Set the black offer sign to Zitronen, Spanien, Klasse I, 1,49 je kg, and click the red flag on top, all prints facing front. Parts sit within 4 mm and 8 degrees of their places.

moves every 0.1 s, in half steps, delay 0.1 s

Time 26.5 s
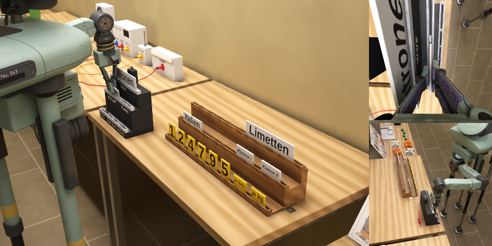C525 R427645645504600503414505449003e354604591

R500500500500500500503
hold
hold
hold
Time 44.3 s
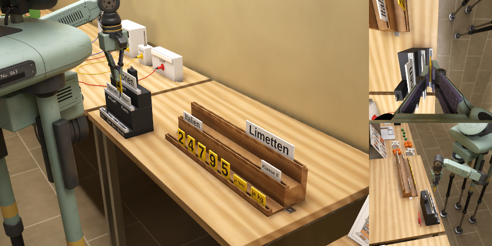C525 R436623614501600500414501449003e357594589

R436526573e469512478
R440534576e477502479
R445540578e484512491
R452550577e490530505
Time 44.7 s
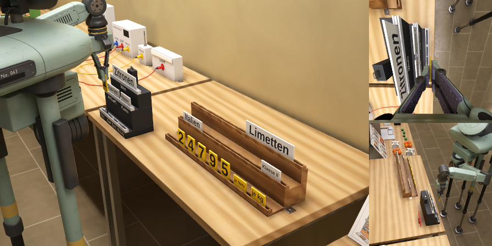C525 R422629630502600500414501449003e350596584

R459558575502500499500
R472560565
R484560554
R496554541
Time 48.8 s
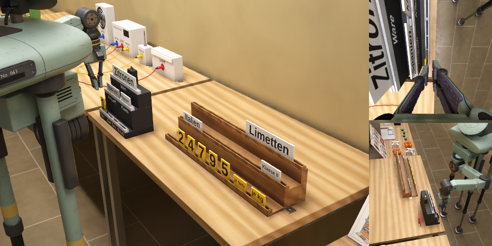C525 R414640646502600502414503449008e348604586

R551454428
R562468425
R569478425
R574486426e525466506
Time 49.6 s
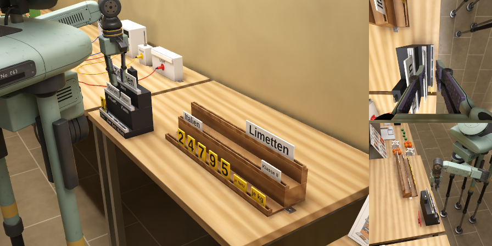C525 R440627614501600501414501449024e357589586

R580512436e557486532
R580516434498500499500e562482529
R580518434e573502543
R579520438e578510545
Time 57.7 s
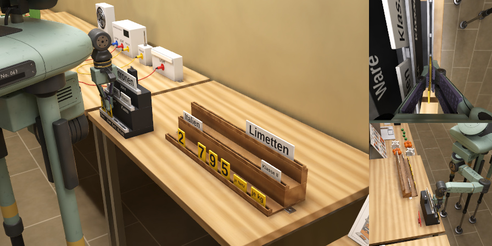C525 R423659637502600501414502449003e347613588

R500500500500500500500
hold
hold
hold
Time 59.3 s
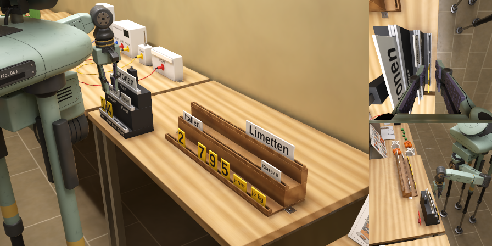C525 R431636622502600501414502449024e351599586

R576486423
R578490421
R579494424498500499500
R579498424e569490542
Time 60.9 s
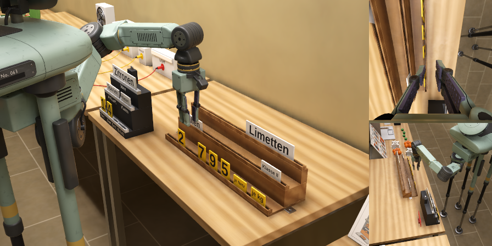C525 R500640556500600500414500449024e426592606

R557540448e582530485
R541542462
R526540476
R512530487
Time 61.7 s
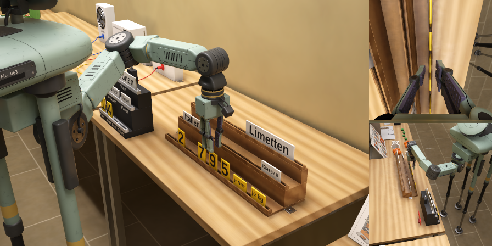C525 R514654543500600500414500449024e447599602

hold
R500502500
R500514500
R500528500
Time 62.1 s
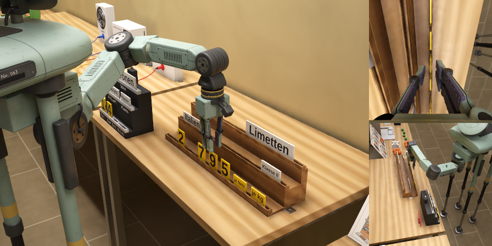C525 R514654543500600500414500449024e446599603

R500534500
R500534500
R500528500
R498518499500500500476
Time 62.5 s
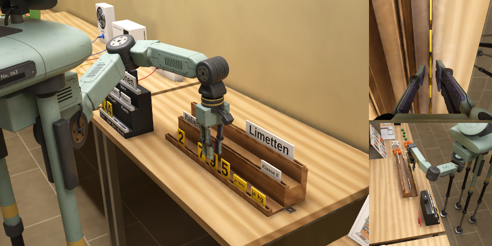C525 R514660543500600500414500449024e447602603

R500510500
hold
hold
R500500500
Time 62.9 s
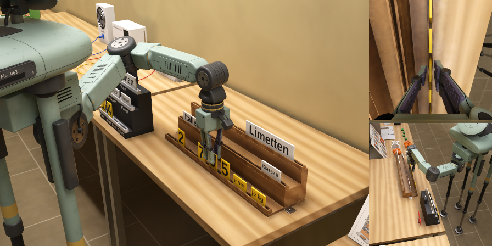C525 R514663543500600500414500449014e447603604

hold
hold
hold
hold
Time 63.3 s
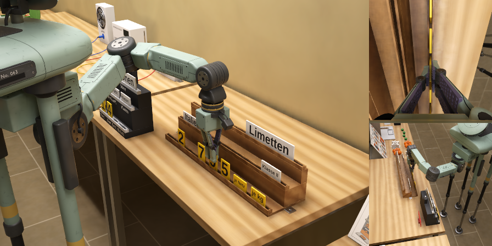C525 R514663543500600500414500449003e447603604

R500494500
R500484500
R500474500
R499464502
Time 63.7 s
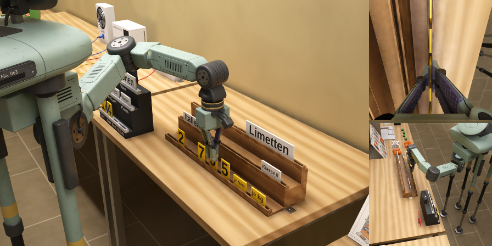C525 R514661543500600500414500449003e447601603

R499452502
R499438504
R494424507
R488412511
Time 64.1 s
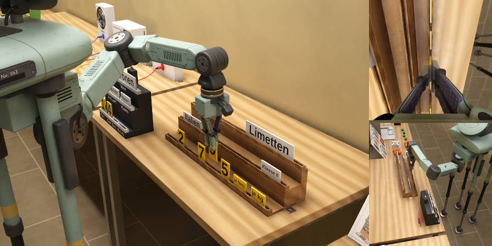C525 R514651543500600500414500449003e446598602

R481404521
R472402529
R462410537500500500500
R451418546
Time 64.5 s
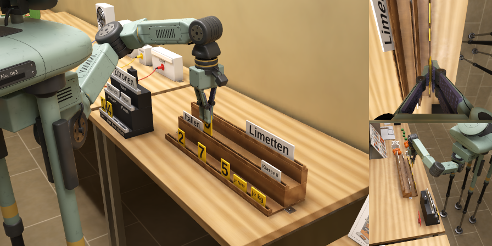C525 R509630548501600500414501449003e439590601

R442430554
R435442562
R427454568
R425468569
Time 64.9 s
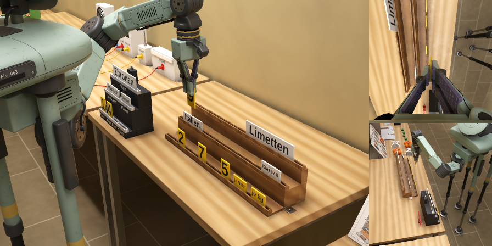C525 R497614559501600500414501449003e425587604

R421480574e409510512
R421490574e396500500
R420500572502500501500e386496489
R419506574e389508487
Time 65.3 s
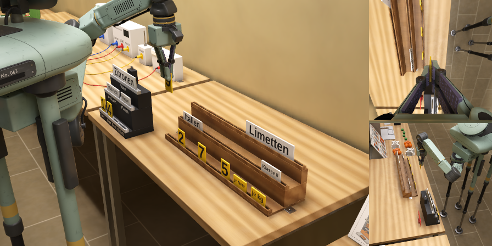C525 R480609574501600500414501449003e405589606

R422512572e397510481
R424520573e398506471
R424528573e400508466
R424532571e408506460
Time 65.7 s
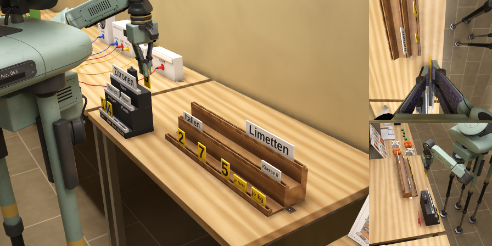C525 R463612591501600501414501449003e381590602

R427538570e419518465
R429544568e426518463
R434550566e435520466
R436556566e441512461
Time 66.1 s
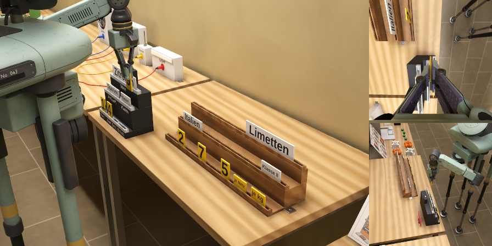C525 R446620606501600500414501449003e363594594

R441562564502500499500e450524470
R447568559e458534479
R460572549e468520480
R472570538e478510483
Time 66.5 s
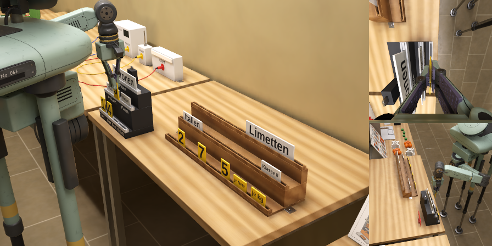C525 R433634620502600501414502449003e352599587

R484562526
R495550517
R502534509
R503520503
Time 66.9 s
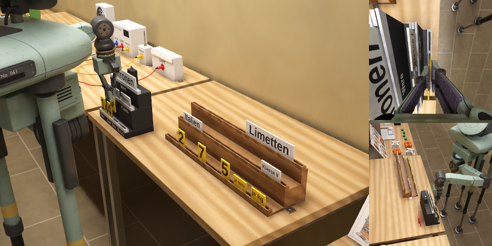C525 R429648626502600501414502449003e348603586

R502510501
hold
hold
R500508500
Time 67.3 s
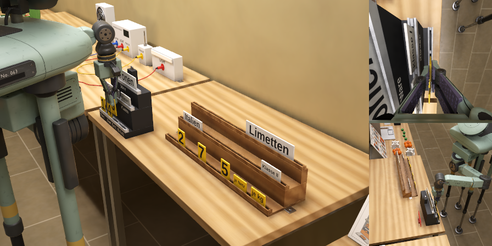C525 R429651627502600501414502449003e348605586

R500518500
R502524501
R502524501
R500520500
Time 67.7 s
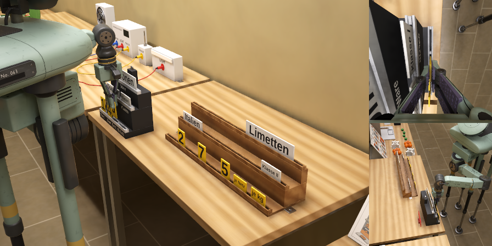C525 R429654627502600501414502449003e348606587

R500518500
R500516500
R500514500
R500508500
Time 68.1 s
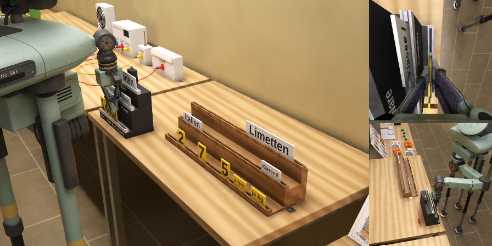C525 R429658627502600501414502449003e348608587

R500504500
hold
hold
R500500500498500499510
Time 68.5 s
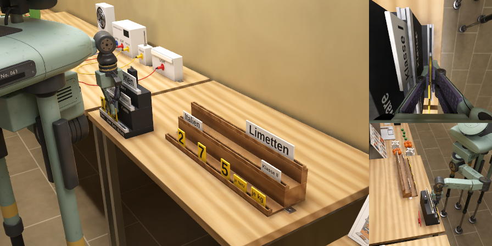C525 R429659627502600501414502449003e347609587

R500500500498500499503
hold
hold
hold
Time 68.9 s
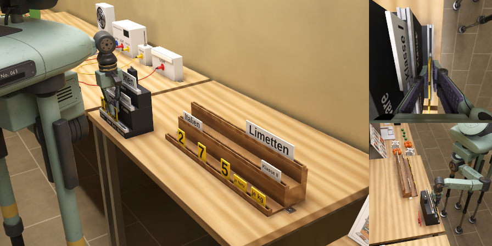C525 R429659627502600501414502449008e348609587

hold
hold
hold
R500490500
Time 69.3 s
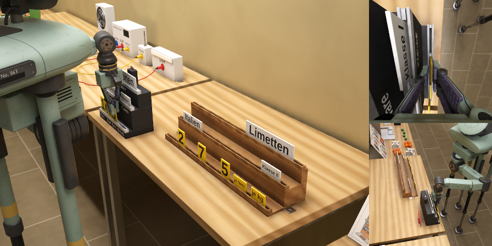C525 R429659627502600501414502449008e348609587

R500478500
R500462500
R501452498
R502438492
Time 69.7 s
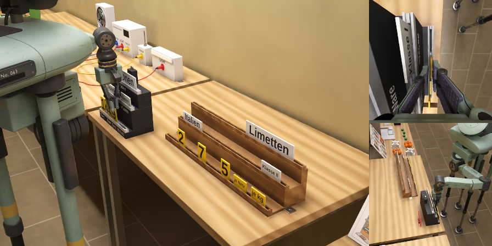C525 R429655627502600501414502449008e348607587

R507430483500500500516
R525430466
R543436448
R557450436499500502500
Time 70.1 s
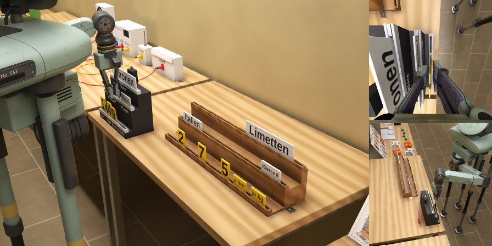C525 R432640623502600501414503449014e350599586

R568462428e541452510
R570474427e545454511
R572482428e550478528
R573490426e557496538
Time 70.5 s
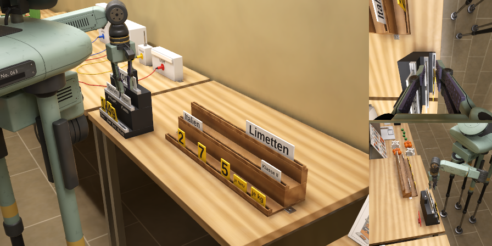C525 R446631608501600501414502449024e359589588

R575494424e564490536
R573496426e573498541
R573498426e580500541
R574502426e590504540
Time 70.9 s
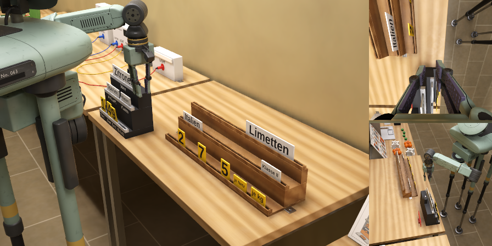C525 R462629591501600501414502449024e374587596

R574504426e601512541
R574508426498500499500e605508532
R574510426e610508523
R573510424e611506515
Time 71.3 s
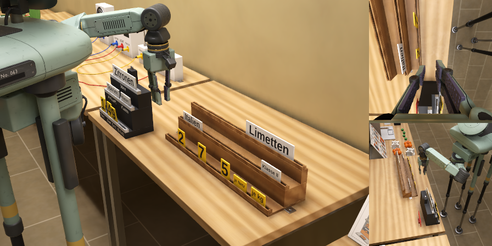C525 R479630575501600501414501449024e395588604

R573512424e608498501
R573512426e611508498
R573514424e612508490
R573518426498500499500e610514483
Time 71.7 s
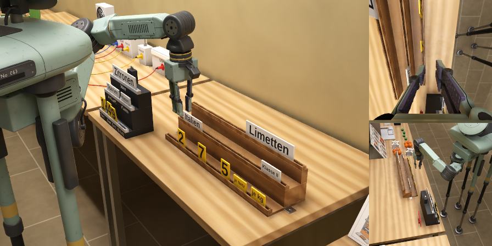C525 R495632558501600501414501449024e420589606

R570518427e607520478
R568520427e599512469
R568522427
R571524423
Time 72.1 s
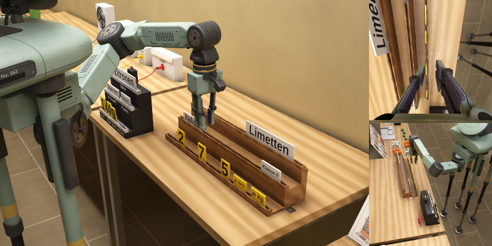C525 R512637539500600500414500449024e449591598

R569526423
R567530424e586524449
R565532423e589542447
R562536425e580538443
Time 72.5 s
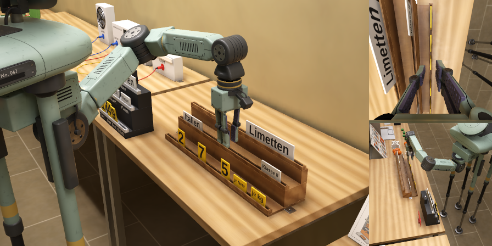C525 R525642524500600500414500449024e464593589

R558540426e567524439
R548542431
R534542441
R522540454500500500500
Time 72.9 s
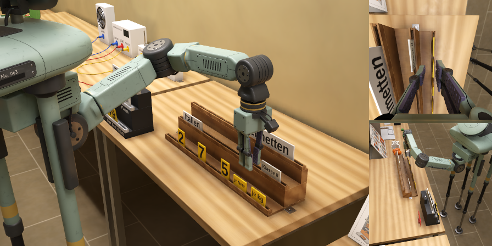C525 R538650507500600500414500449024e480599575

R510536466
R503526478
R497516489
hold
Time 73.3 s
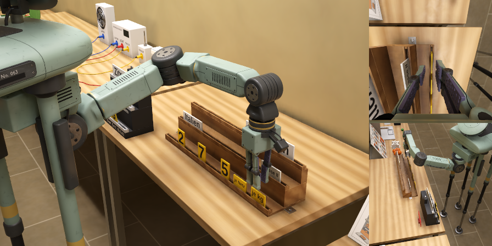C525 R541658499499600501414500449024e485602569

hold
hold
hold
R500512500
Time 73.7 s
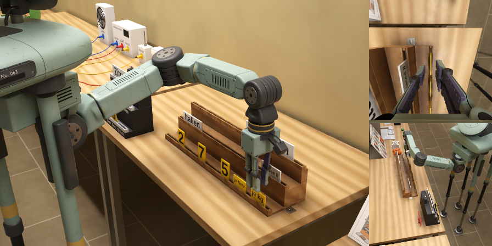C525 R540659498500600500414500449024e485603569

R500524500
R499532502
R500530500
R500526500
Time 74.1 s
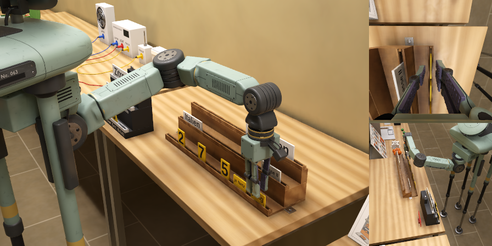C525 R540664499500600500414500449024e485605570

R500518500498500499476
R500510500
R500504500
hold
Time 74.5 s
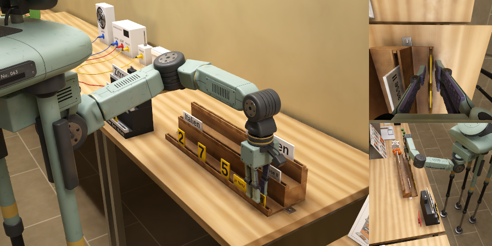C525 R540668499500600500414500449018e486607571

hold
hold
hold
hold
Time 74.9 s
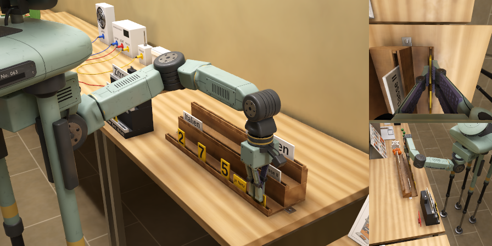C525 R540668499500600500414500449003e486607571

hold
R500494500
R500486500
R500474500
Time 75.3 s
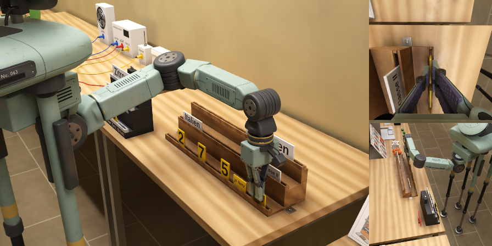C525 R540667498500600499414500449003e486607571

R501464502
R505456512
R507446525
R502438540
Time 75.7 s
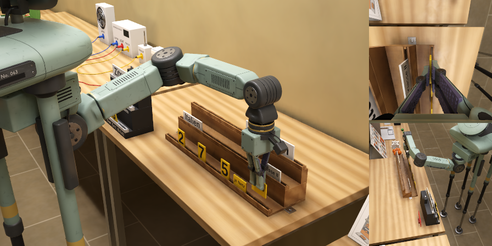C525 R541658500500600499414500449003e485603570

R494430555
R479428563502500499500
R467428569
R457434573
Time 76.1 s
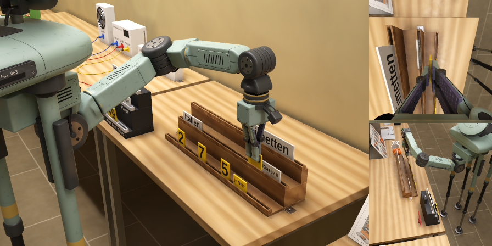C525 R538643512501600500414501449003e478597576

R450440575
R446446576
R441450576502500501500
R438456573
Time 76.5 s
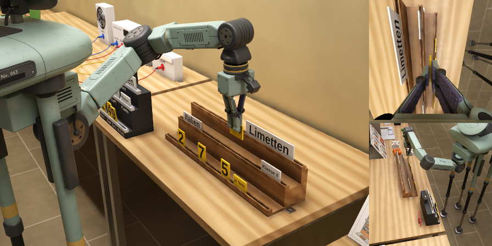C525 R527630529502600500414502449003e464591587

R436460573
R431462575500500500500
R430468573
R429470577502500501500
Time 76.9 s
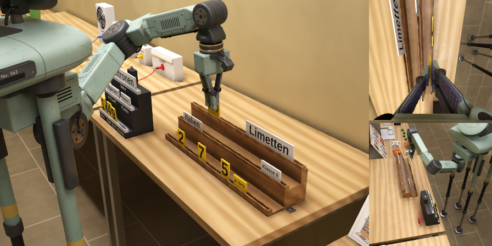C525 R512621545503600501414503449003e447589598

R429474575
R426478574
R423482575500500500500e399502522
R423484575e392496513
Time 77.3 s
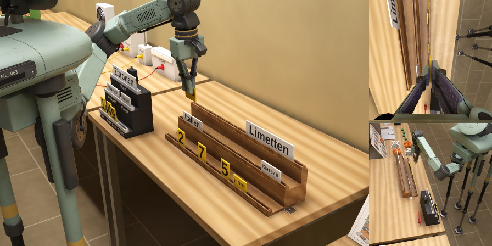C525 R496615562503600501414504449003e428591605

R424488573502500501500e389490502
R421494574e390498498
R422496571e392500490
R422502571500500500500e387496479
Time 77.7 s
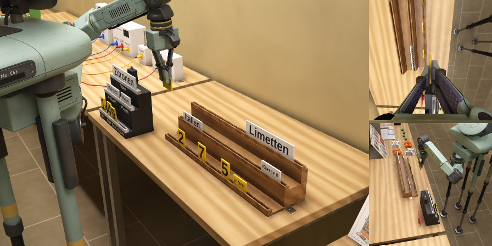C525 R479613578504600502414504449003e404591607

R420506572e392506476
R420514572502500499500e397514473
R422520571e402512466
R424528565e408506458
